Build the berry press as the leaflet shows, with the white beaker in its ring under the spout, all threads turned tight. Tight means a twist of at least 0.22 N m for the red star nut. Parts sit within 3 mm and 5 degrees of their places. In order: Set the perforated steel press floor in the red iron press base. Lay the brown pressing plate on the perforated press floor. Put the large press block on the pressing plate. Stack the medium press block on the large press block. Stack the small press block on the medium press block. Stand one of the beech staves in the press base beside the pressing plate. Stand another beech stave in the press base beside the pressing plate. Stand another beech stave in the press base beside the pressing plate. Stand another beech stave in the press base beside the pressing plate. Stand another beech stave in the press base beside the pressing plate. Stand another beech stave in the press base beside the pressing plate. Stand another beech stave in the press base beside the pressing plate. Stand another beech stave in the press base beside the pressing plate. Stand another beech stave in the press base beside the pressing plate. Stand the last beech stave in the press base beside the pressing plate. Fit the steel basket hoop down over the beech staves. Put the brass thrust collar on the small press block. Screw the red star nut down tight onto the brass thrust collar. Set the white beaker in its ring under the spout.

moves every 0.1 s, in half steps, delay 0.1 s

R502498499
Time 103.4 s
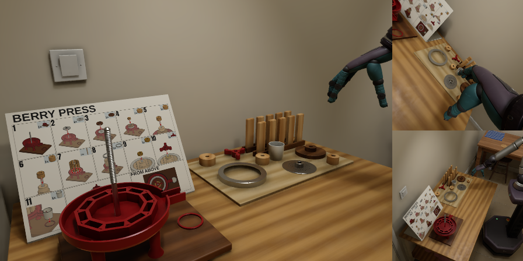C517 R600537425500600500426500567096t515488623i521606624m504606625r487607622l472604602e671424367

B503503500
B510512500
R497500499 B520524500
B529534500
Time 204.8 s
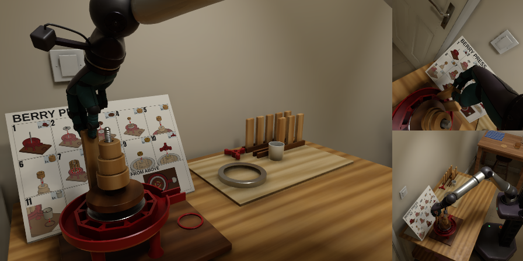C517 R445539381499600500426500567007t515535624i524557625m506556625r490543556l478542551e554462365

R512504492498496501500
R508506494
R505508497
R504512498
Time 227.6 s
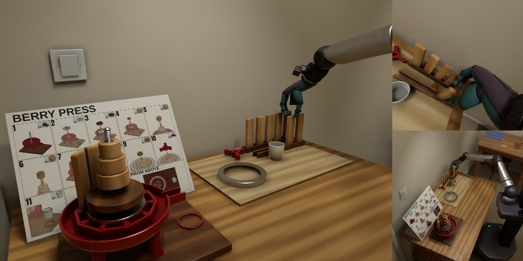C517 R588566508500600500450500587026t515526624i524567625m507567626r490540566l479539559e636492406

hold
hold
hold
Rt500505500i500495500m500494499
hold
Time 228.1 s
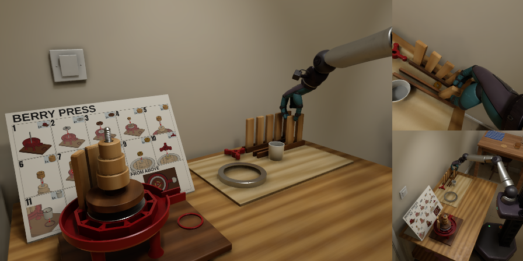C517 R588568507500600500450500587026t515526624i524567625m507567626r490540566l479539559e636492406

Ri500495500m500494500
Rt500504500i500495500m500495500
Rt500504500i500495500m500495500
Rt500504500i500495500m500495500
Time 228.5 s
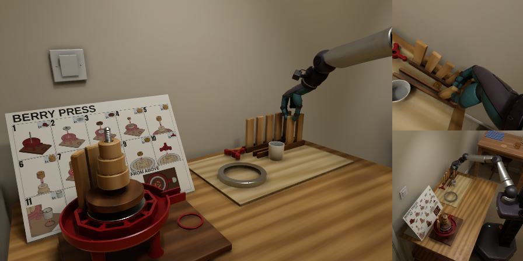C517 R588568507500600500450500587012t515532624i524559625m507559625r490540566l479539559e636492406

Rt500504500i500496500
Rt501504499i499498499m500498499
Rt501512496i499496498m499496497r500501498l500501498
Rt502519493i498493497m499492496r500500497l501500497
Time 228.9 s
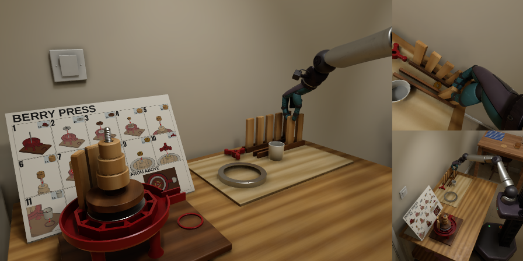C517 R588567507500600500450500587009t515534624i524558625m507557625r490540566l479539559e636492406

R501496497t502519493i498491497m499491496l501501497
R501484497i498490496m499490495r500500497l501501497
R499466498r500500497
R498448496l500500498
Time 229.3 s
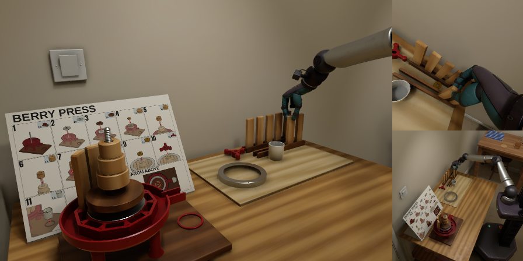C517 R588565508500600500450500587007t515535624i523557625m506556625r490540562l479540555e636491405

R493438490t502518493i499491497m500491496r500500497l500500498
R479434474500494500500e503464483
R460432457500488500500r500501497l500501498e506458480
R440432437499480498500e508452474
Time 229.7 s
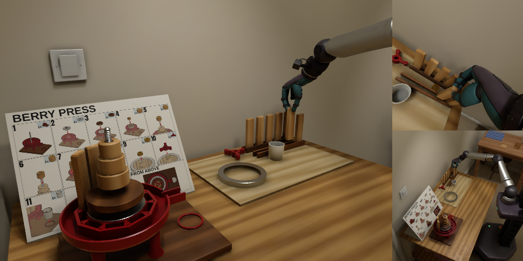C517 R586556505500600500449500586007t515535624i524557625m506557625r490540559l479540553e637485403

R427432421500474500500
R419434414500472500500t501518494r500501498l500501499
R417440410500470500500
R414442409500472500500
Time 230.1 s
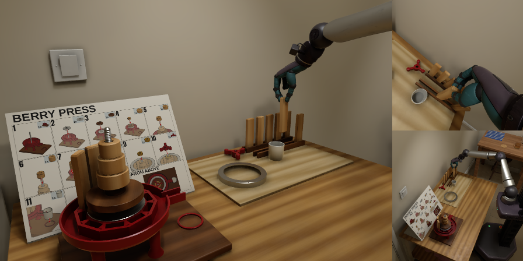C517 R571543490500600500435500576007t515535624i524557625m506557625r490542556l478542551e637475397

R413446410500472500500r499502499
R412446408498472501500e490466478
R412448408498472501500e489472481
R414450408498474501500e486474484
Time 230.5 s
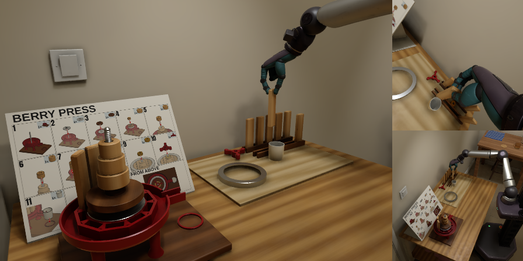C517 R557535477500600500424500565007t515535624i524557625m506557625r490543556l478542551e635468393

R414452408500474500500e482472484
R411452407500474500500e476474487
R411454407500472500500
R411454407498472501500
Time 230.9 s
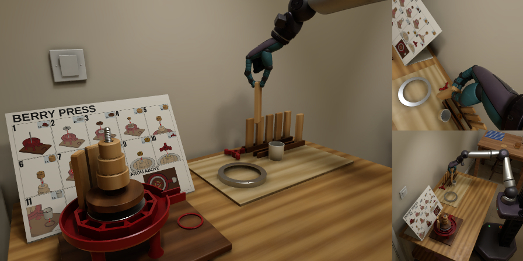C517 R542527461500600500415500552007t515535624i524557625m506557625r490543556l478542551e632463390

R414456408500474500500
R411456407500474500500
R411458407500474500500e462486500
R411458407498474501500e460492503
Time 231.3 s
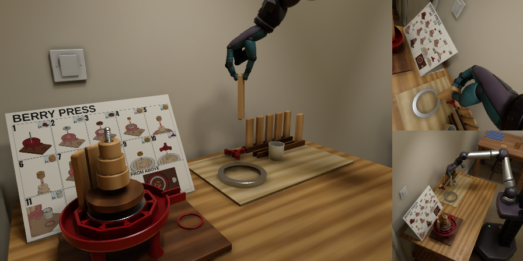C517 R526519445501600501407500537007t515535624i524557625m506557625r490543556l478542551e625459389

R411460407498474501500e456494505
R411460407500474500500e448494502
R410460405500474500500
R413462406500474500500
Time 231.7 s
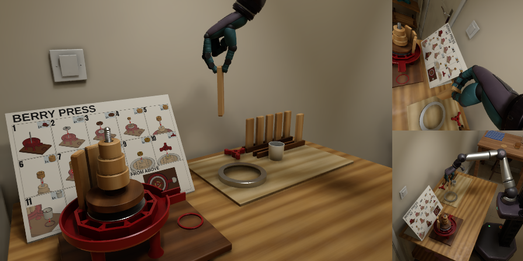C517 R507511426501600500402501520007t515535624i524557625m506557625r490543556l478542551e616458389

R411462407498472501500
R411464407499472503500
R410466405501472502500e426508506
R410468405501474502500e419510502
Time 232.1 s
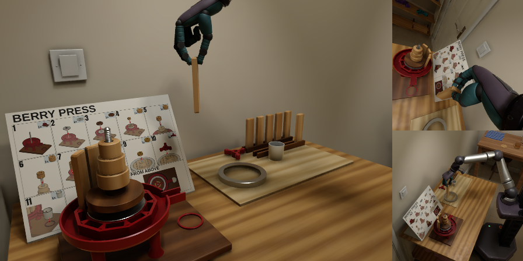C517 R491505410500600500400500503007t515535624i524557625m506557625r490543556l478542551e604458390

R410468405500474500500e414514500
R410470405500472500500
R410470405500472500500
R410474405500472500500
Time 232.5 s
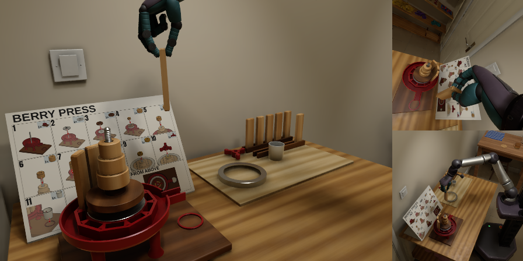C517 R477501395501600500401501488007t515535624i524557625m506557625r490543556l478542551e588460389

R410476405501472502500
R410480405501470502500
R410482405501470502500e386538462
R412490404500470500500e381546451
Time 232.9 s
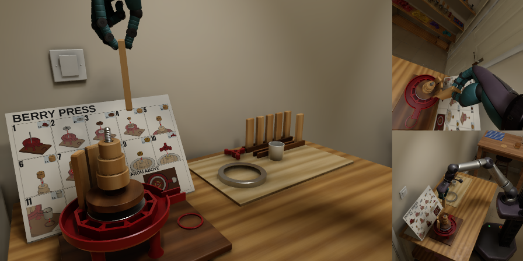C517 R460497379500600500404500471007t515535624i524557625m506557625r490543556l478542551e569465383

R415500407498470501500
R427512421498474501500
R443526438501478502500
R467544462
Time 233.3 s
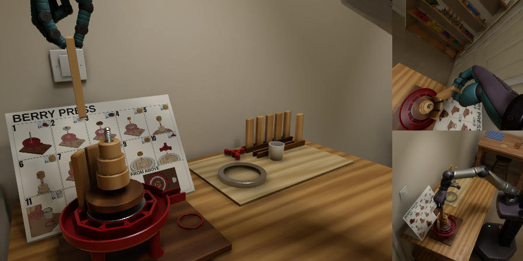C517 R444498362501600500412500453007t514535624i524557625m506557625r490543556l478542551e551473373

R485564483
R498590496
R503610501e512532545
R504622500
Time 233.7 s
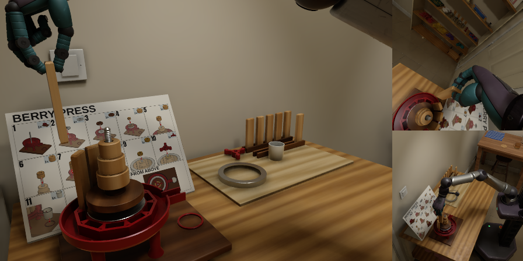C517 R441510360500600501413500451007t514535624i524557625m506557625r490543556l478542551e551477377

R504622498
R504608500
R504588500
R504564500
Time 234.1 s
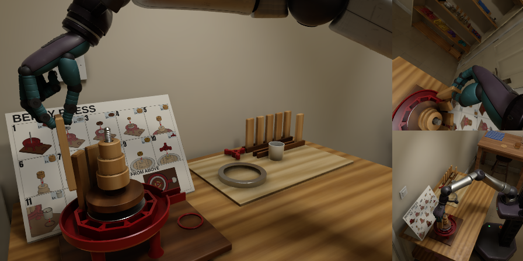C517 R441531360500600501413500451007t514535624i524557625m506557625r490543556l478542551e552483383

R504542500
R503522501
hold
hold
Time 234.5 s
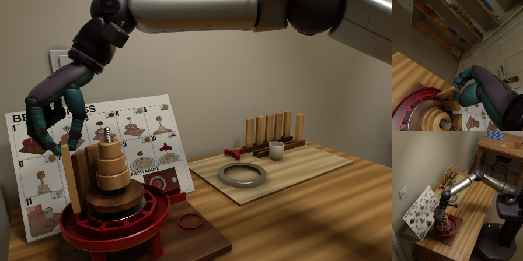C517 R442539360500600501413500451007t514535624i524557625m506557625r490543556l478542551e552485384

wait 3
R504498500
R507498501
hold
hold
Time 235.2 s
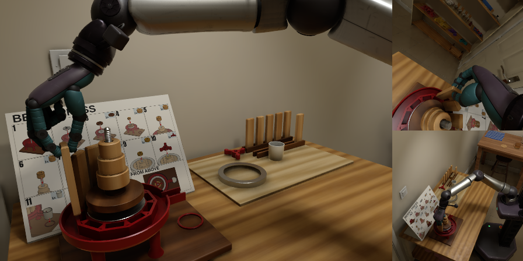C517 R442539360500600501413500451007t514535624i524557625m506557625r490543556l478542551e553484385

hold
R503498501
R508498503497500499500
R512500503
R515500504
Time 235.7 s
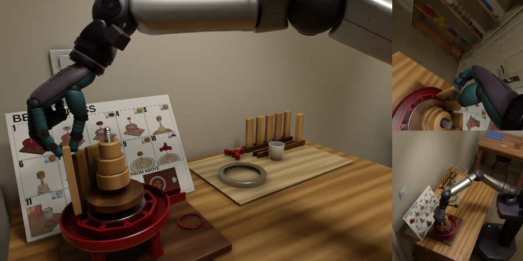C517 R443539360500600500413500451007t514535624i524557625m506557625r490543556l478542551e553484385

R515502504498500501500
R511506504
R505510502e502514510
R502512499
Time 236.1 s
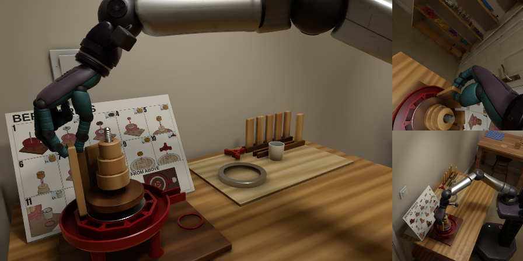C517 R444540361500600499413499451007t514535624i524557625m506557625r490543556l478542551e555485387

R502512499
R504512500
R504512500
R504512500
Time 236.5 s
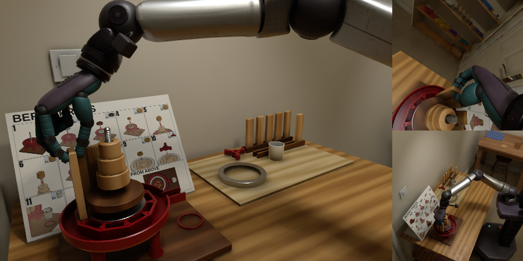C517 R444543361500600499413499451007t514535624i524557625m506557625r490543556l478542551e555486388

R503512501
R503512501
R503512501
R503512501
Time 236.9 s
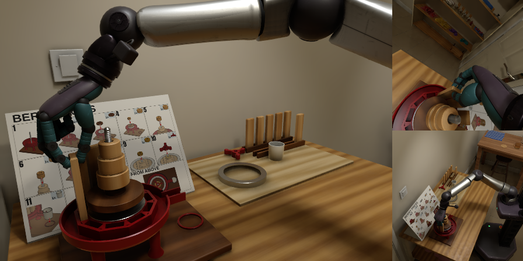C517 R444545361500600499413500451007t514535624i524557625m506557625r490543556l478542551e554487388

Rt503518493m499490495
hold
hold
R504500498t502515495i498492497m500492496
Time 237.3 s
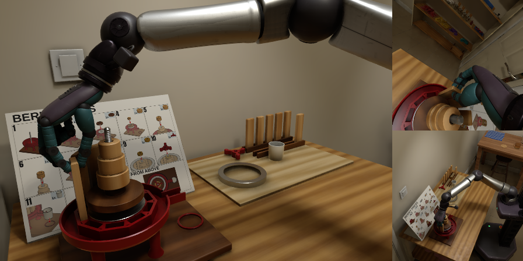C517 R444547361500600499413499451007t515535624i524557625m506557625r490543556l478542551e554488388

R504498498t501506499i499497499m500497499
R503486501t500499500i500501500m500501500
R503466501t500497500i500503500m500503500
R503440501t500496500i500505500m500505500
R505422502t500492500i500510500m500510500r500499502l500500502
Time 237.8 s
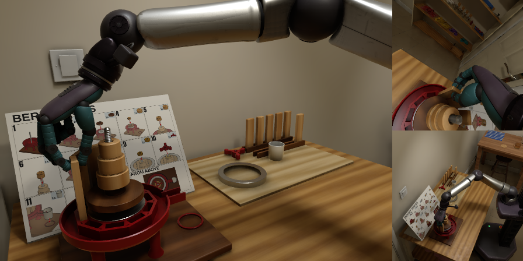C517 R444544361500600499413500451012t515532624i524559625m506559625r490543556l478542551e555486387

R517420512500504500500t500494500i500508500m500508500r500498506l501498505
R532426527500508500500r500498504l500499503
R555438552500516500500r500499506l501498505e561460523
R575448571501524502500r500499505l500499504e583454532
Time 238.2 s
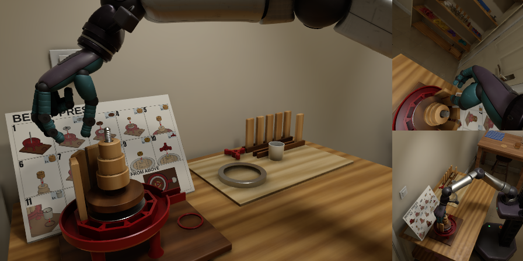C517 R448529365500600499411499455026t515526624i524567625m506567625r490541561l478540555e560478388

R589462584500528500500
R594472589500530500500r500500502
R596480590500528500500r500500501l501500501
R597486592500528500500
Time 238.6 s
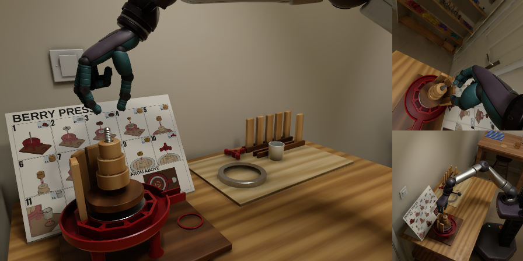C517 R464524381499600499404499472027t515526624i524567625m506567625r490540565l478539559e579470393

R598490594500528500500e600474516
R597494592499528498500
R595498593500526500500
R595500593500526500500
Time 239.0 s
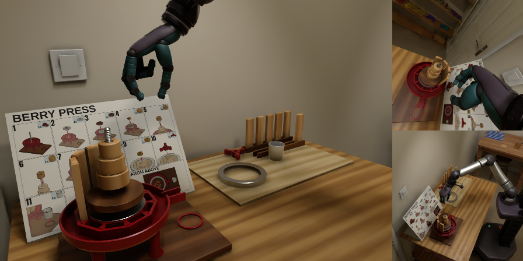C517 R479522395499600499401499486027t515526624i524567625m506567625r490540566l479539559e596465395

R597502592500526500500
R597504592499526498500e580490496
R597506592499526498500e575496496
R595508593500526500500e571498496
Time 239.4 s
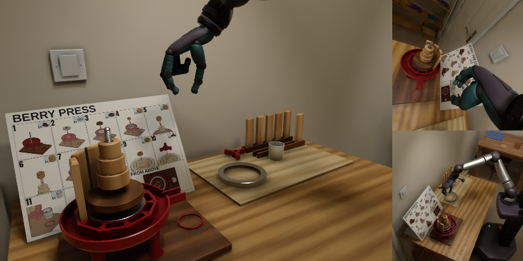C517 R498523414499600499400499504027t515526624i524567625m506567625r490540566l479539559e611462394

R595508593500526500500e567498493
R595510591502526499500e562500491
R595512591502526499500
R595512591502526499500
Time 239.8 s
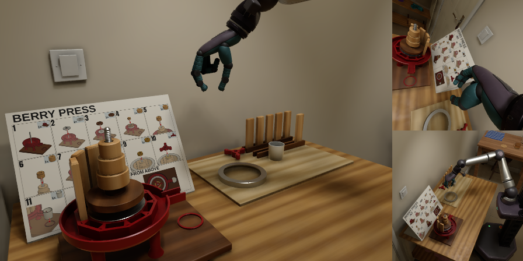C517 R515525430499600500402499520027t515526624i524567625m506567625r490540566l479539559e623462392

R595512591500526500500
R595514591500526500500
R596516590500526500500e542516501
R596518590499526498500
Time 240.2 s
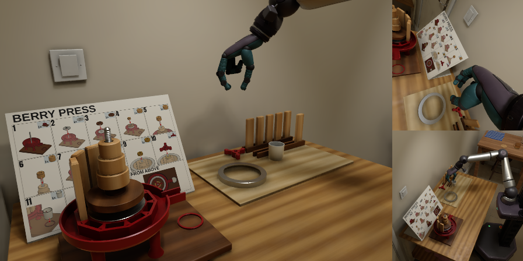C517 R529528445499600500406499534027t515526624i524567625m506567625r490540566l479539559e631464391

R595518591500524500500
R594520589502524499500
R594520589502526499500
R594520589502526499500e524524509
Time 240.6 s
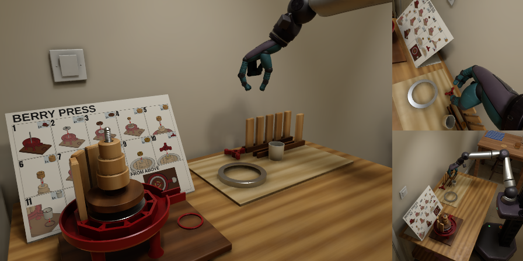C517 R548532463499600500413499550027t515526624i524567625m506567625r490540566l479539559e637467392

R594522589500526500500e521530512
R594526589500526500500e518532516
R593528587502526499500e512532517
R593528587502526499500e509534520
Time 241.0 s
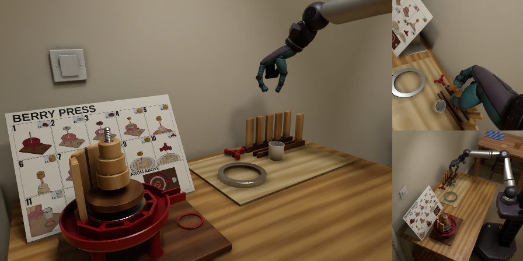C517 R562535478499600500421499561027t515526624i524567625m506567625r490540566l479539559e641473394

R591530588502528499500e506536522
R590532586502528499500e501540526
R589536584502528499500
R589540584501528497500
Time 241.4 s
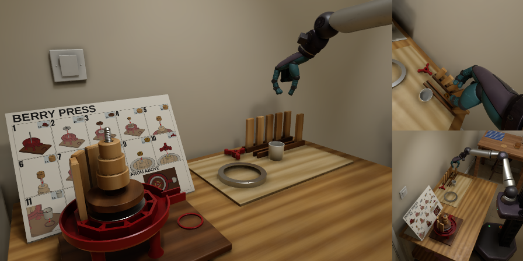C517 R581542496499600500434499575027t515526624i524567625m506567625r490540566l479539559e641480398

R586544582502528499500
R579550576502526499500
R566552562502522499500
R550550547502516499500
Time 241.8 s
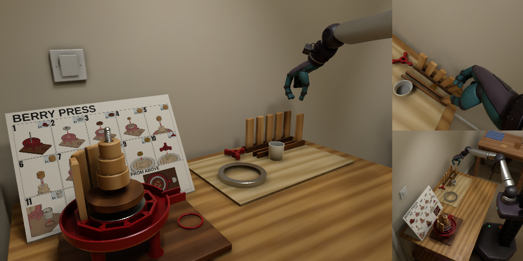C517 R594550508499600500446499584027t515526624i524567625m506567625r490540566l479539559e639489404

R530542528
R517532514502504499500
R506518504
hold
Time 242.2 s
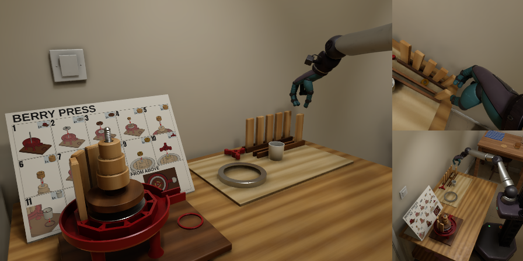C517 R599557514500600501450499587027t515526624i524567625m506567625r490540566l479539559e638494406

R501500497
hold
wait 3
R497498495
hold
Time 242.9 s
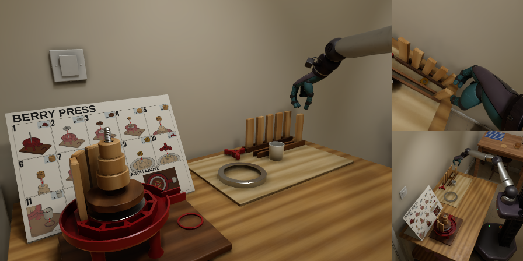C517 R599558514500600501450499587027t515526624i524567625m506567625r490540566l479539559e638494406

hold
hold
R498506496
R498518496
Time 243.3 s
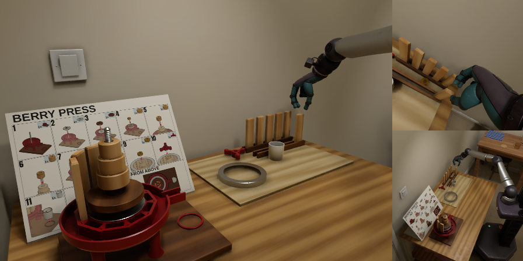C517 R599559513500600501450499587027t515526624i524567625m506567625r490540566l479539559e638494406

R497532497498500501500
R497540499
R497538499e500528509
R499530498499500498500e501524506
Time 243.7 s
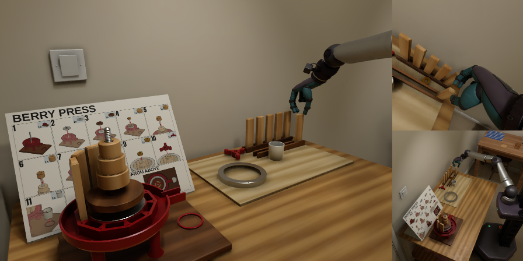C517 R598566514499600500450500587027t515526624i524567625m506567625r490540566l479539559e638498407

R501516497
hold
hold
hold
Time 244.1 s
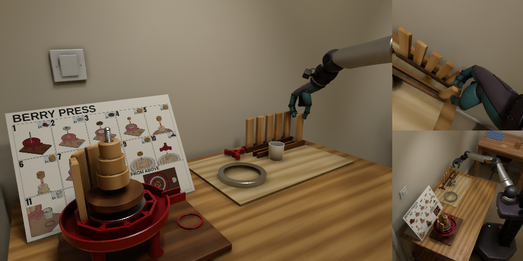C517 R599567514500600500450500587027t515526624i524567625m506567625r490540566l479539559e638499407

Rt500505500i500496500m500495500
hold
Ri500496500
Rt500504500i500495500m500495500
Rt500504500m500495500
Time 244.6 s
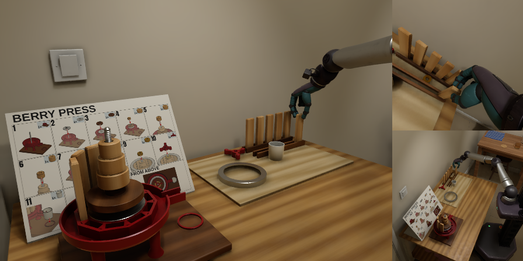C517 R599567514500600500450500587017t515531624i524563625m506562625r490540566l479539559e638499407

Ri500495500m500495500
Rt500504500i500495500m500496500
Rt501500500i500497500m500499500
Rt501507498i499498499m500497499l500500499
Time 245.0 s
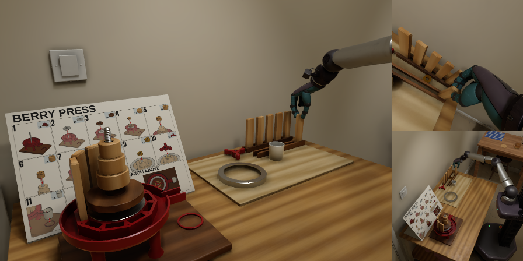C517 R599567514500600500450500587010t515533625i524558626m506558626r490540566l479539559e638499407

Rt501515495i499495498m499494497r500500497l500500497
R500496496t502520492i498493496m499492495
R500482496t502518493m499492495r500500497
R501466497t502518494i498491497m500490496r500500497l501501498
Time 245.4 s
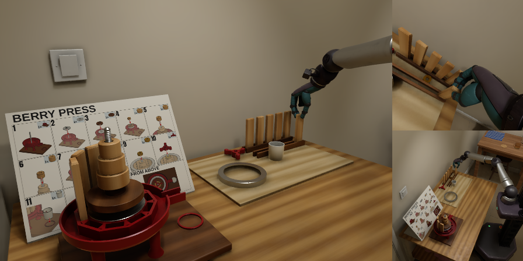C517 R599567514500600500450500587007t515536623i523558625m506558625r490540563l479539557e638499407

R498448496t501517494l501501498
R494438492500498500500i499490497r500500497l501501498
R478432475500492500500r500501497l500500498
R461434454500482500500
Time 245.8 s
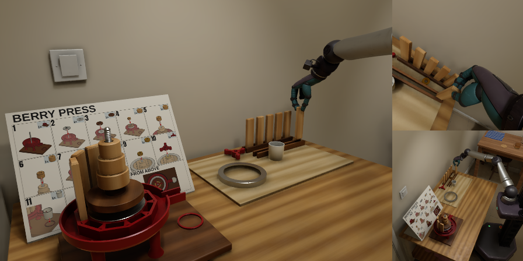C517 R597556511500600500448500585007t515536624i524558625m507557625r490541559l479540554e638494406

R443434434500472500500r500501497l500500498
R430434420500466500500
R422436411498462501500e520456471
R418440408498462501500r500501499l500501499
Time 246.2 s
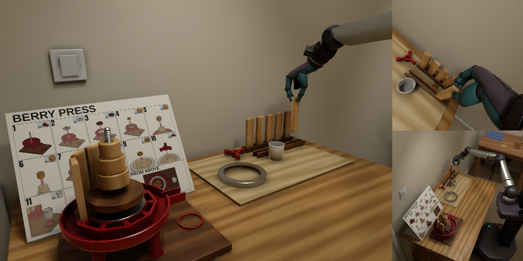C517 R586546500500600500434500575007t515536624i524558625m507557625r490541557l479540552e641484400

R417444406498462501500
R415446405501462502500
R416448404501464502500m499490495r499501499l500501499
R416450404500464500500e501474484
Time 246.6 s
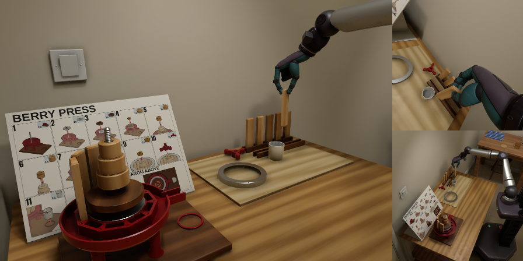C517 R571537484500600501418500558007t515536624i524558625m507557625r490542556l478541551e643476396

R415452405498464501500
R415454405498464501500
R416454402498464501500
R415454401500464500500
